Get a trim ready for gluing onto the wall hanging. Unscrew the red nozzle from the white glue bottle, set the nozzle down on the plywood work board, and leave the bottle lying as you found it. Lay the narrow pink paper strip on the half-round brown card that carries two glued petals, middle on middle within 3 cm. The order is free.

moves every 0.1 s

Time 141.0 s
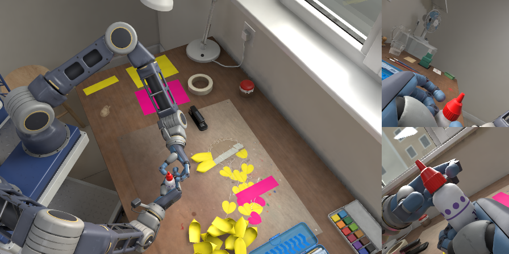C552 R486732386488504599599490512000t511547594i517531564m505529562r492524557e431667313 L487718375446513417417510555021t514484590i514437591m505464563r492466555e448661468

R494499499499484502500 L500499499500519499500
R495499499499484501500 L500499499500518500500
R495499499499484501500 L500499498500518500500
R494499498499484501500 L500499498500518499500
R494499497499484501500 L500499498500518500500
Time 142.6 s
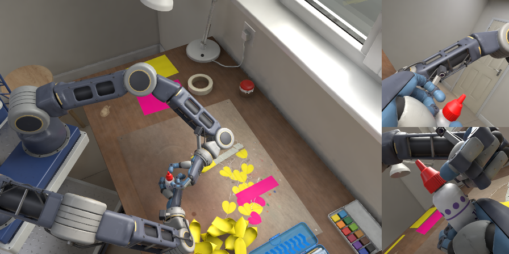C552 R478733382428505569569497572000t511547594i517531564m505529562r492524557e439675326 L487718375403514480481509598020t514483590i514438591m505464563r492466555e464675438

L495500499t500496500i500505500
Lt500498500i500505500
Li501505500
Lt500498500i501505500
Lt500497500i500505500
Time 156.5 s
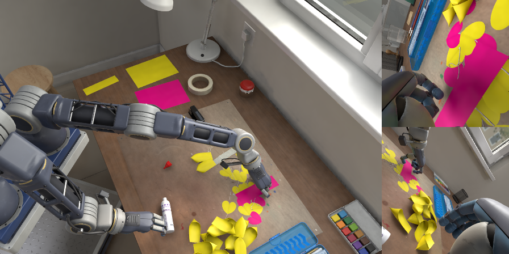C552 R475725337535594500594465505046t513510605i518568605m503569605r490569602e405616343 L565759388524596513452500588029t513490591i513432591m506463562r492466555e466689407

R484475461502510485500 L499504500
R485476463501509486500 L499503500
R490485477500506491500 L499501500
R496495491
R499499499
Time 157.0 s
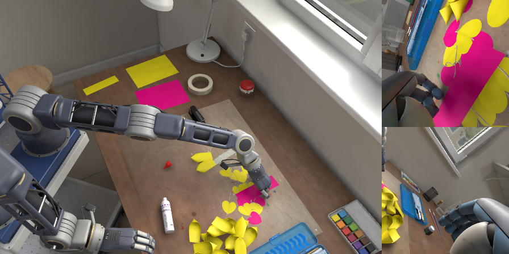C552 R470717324550587496586450495046t513510605i518568605m503569605r490569602e400613337 L565761387524596513452500588029t513490591i513432591m506463562r492466555e467691407

Li500499500
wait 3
R500500501
Li500499501
hold
hold
L498501500
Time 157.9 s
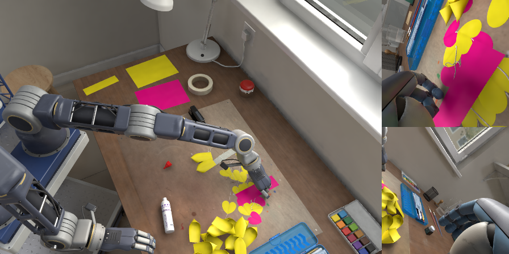C552 R471717325550587496586450495046t513510605i518568605m503569605r490569602e400614338 L565761387524596513452500588029t513490591i513432591m506463562r492466555e467691407

hold
hold
R499499500 Lt501496500i501505501
Lt501492500
L499502501t500497500i500504500m500500499r500500499
Lt500497499i501504499m500500497r500500497
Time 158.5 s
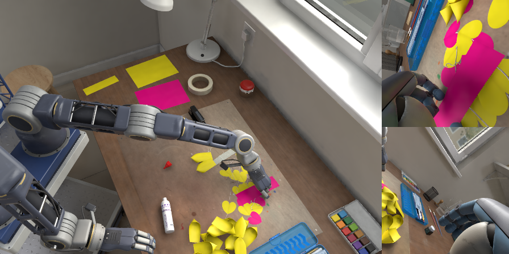C552 R471717324550587496586450495046t513510605i518568605m503569605r490569602e400614338 L565761387524596512452501588023t513484591i513434591m506463562r492466555e467691407

L498502502t500498499i501504499
Lm500500497
Li500503500m500500497r500500498
Lt500498500i500503500r500500498
Lm500500497r500500498
Lt500498500i500503500r500500498
Lt500498500i500503500m500500498r500499498
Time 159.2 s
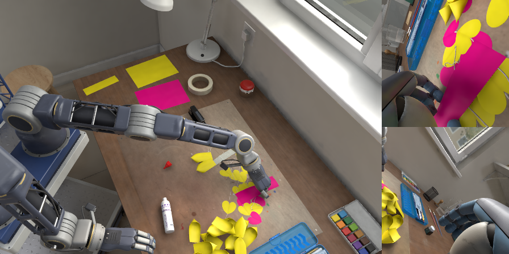C552 R471717324550587496586450495046t513510605i518568605m503569605r490569602e400614338 L565761387524596513452500588017t513481590i514439590m506463556r492466550e467691407

Lm500500498
Lt501498500i500503500
Lt501498500r500499499
Lt501498500i500503501
Lt501498500
Lt500498500i500503501
Lt500497500i500503500
hold
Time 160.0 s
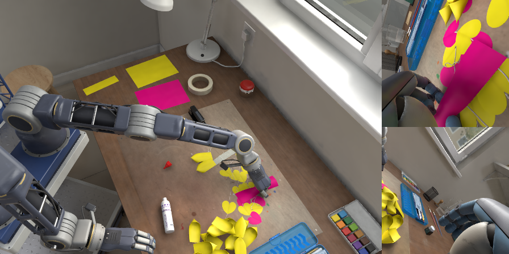C552 R471717324550587496586450495046t513510605i518568605m503569605r490569602e400614338 L565761387524596513452500588010t514477590i515444590m506463554r492464548e467691407

Li500502500
hold
Lm500500501r500500501
Li500500501m500500502r500501502
L499500501t501501500m500500503r500501503
L499497501m500500503r500501503
L499494501m500500503
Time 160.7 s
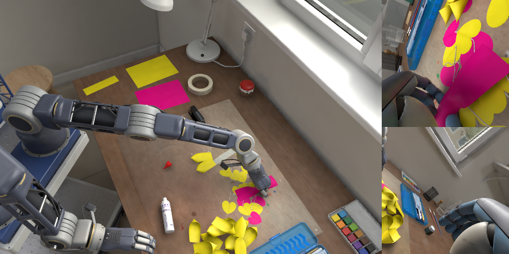C552 R471717324550587496586450495046t513510605i518568605m503569605r490569602e400614338 L565761388524596513452500588009t515476590i515445591m506463557r492466551e467691407

L499491500t500500501m500500503r500500502
L499489500r500500502
L499488500m500500502
L499488500
L499487500r500500501
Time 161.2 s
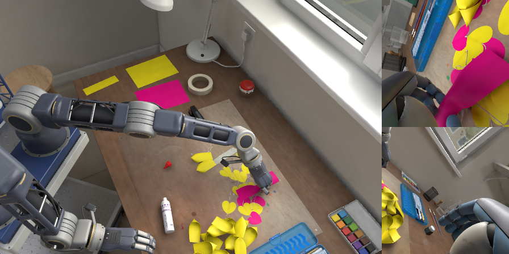C552 R471717324550587496586450495046t513510605i518568605m503569605r490569602e400614338 L565755387524596513452500588009t515476591i515445591m506463560r492466554e466686407

L499487501
L499490501m500500501
hold
hold
hold
hold
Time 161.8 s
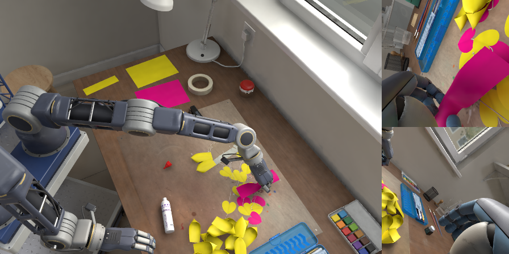C552 R471717324550587496586450495046t513510605i518568605m503569605r490569602e400614338 L565752387524596513452500588009t515476591i515445591m506463561r492466554e466683406

L497491502e498492496
L495483506e496481496
L490485515499499499500e496471500
L484492524498498499500e495466506
L481496529498497499500e494467510
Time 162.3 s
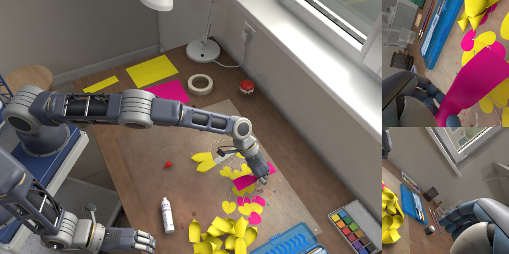C552 R471717325550587496586450495046t513510605i518568605m503569605r490569602e400614338 L561747394525596512451502587009t515476591i515445591m506463561r492466554e464671406

L480498530497497498500e494471514
L479498530497497498500
L479498531498497499500
L480498530498498499500
L480499530498498499500
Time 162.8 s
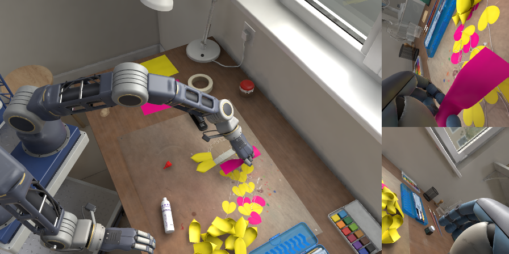C552 R471717324550587496586450495046t513510605i518568605m503569605r490569602e400614338 L550747410527596509446508584009t515476591i515445591m506463561r492466554e461657416

L480498531498497499500
L480498530497497499500
L481500530497498499500
L482503527498498498500e497495516
L486510520499498499500
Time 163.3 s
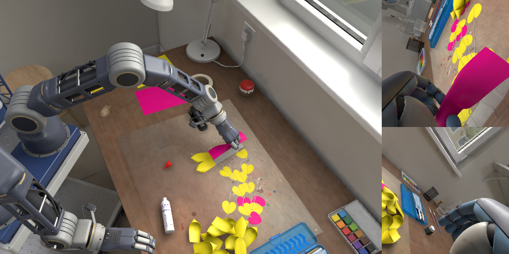C552 R471717325550587496586450495046t513510605i518568605m503569605r490569602e400614338 L540747427530595506443513581009t515476591i515445591m506463561r492466554e458650427

L492516512499499500500
L496518505
L498515502
L499512500
L499510500
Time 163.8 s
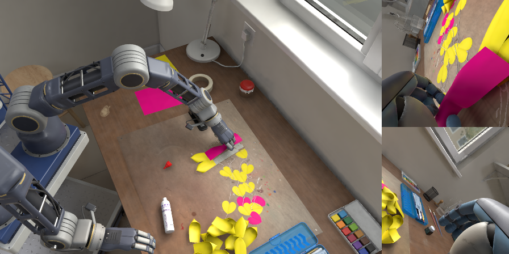C552 R471717325550587496586450495046t513510605i518568605m503569605r490569602e400614338 L538756430530595505442514580009t515476591i515445591m506463561r492466554e460655430

hold
hold
hold
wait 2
Lt499504501i499496501r500500501
L500500500t499511503i499489503m500500501
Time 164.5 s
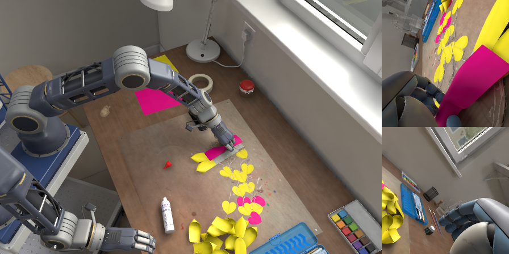C552 R471717325550587496586450495046t513510605i518568605m503569605r490569602e400614338 L538758430530595505442514580012t514478591i514443592m506463561r492466555e460656430

Lt498516503i498485502
L499499500t499512501i499488501
Lt499508500i499493500
hold
hold
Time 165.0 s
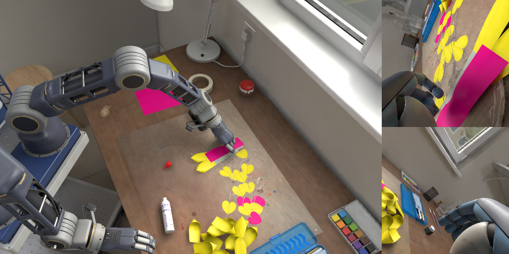C552 R471717324550587496586450495046t513510605i518568605m503569605r490569602e400614338 L538758430530595505442514580034t513493593i513429594m506463562r492466555e460656430

L499489500
L498478500
L495473500499499499500
L491472500497497498500
L483470500495495497500
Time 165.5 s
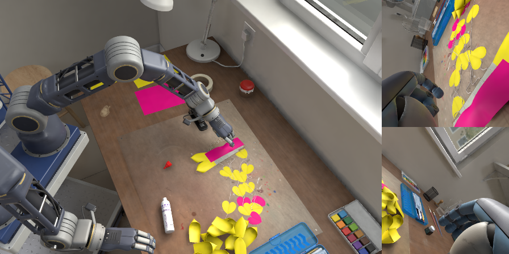C552 R471717325550587496586450495046t513510605i518568605m503569605r490569602e400614338 L535746430532595503440517578034t513493593i512428594m506463562r492466555e456648430

L477468500494494496500
L473466500493494496500
L471466500492493496500
L470466499492492495500
L469466500492492495500
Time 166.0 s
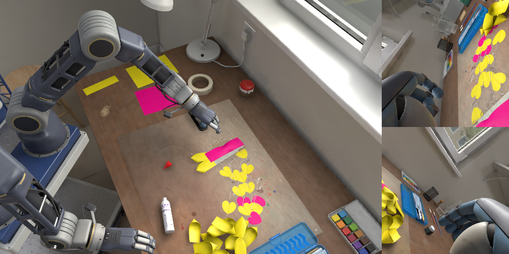C552 R471717324550587496586450495046t513510605i518568605m503569605r490569602e400614338 L520727429540592495432533565034t513493593i512428594m506463562r492466555e443629432

L469466500492493495500
L472469500492493496500
L482481500495496497500
hold
hold
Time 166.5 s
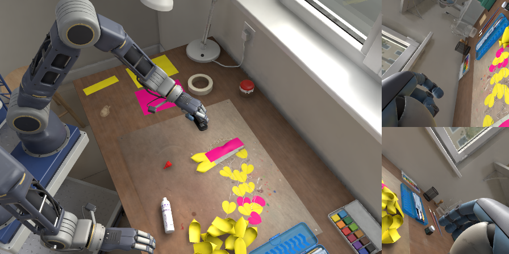C552 R471717324550587496586450495046t513510605i518568605m503569605r490569602e400614338 L511717429546588490429543557034t513493593i512428594m506463562r492466555e432619432

L500499500
hold
hold
hold
hold
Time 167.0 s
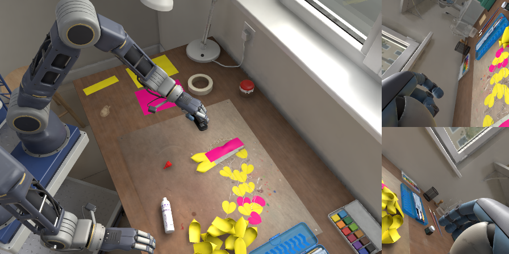C552 R471717325550587496586450495046t513510605i518568605m503569605r490569602e400614338 L511717429545589490429542557034t513493593i512428594m506463562r492466555e432619432

hold
hold
hold
hold
hold
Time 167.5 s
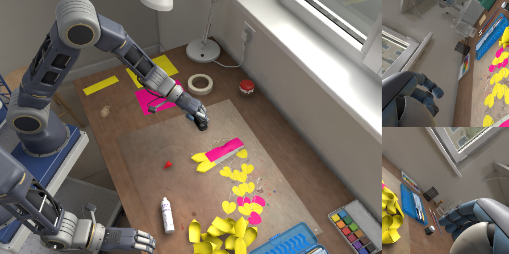C552 R471717325550587496586450495046t513510605i518568605m503569605r490569602e400614338 L511717429545589490429542557034t513493593i512428594m506463562r492466555e432619432

done
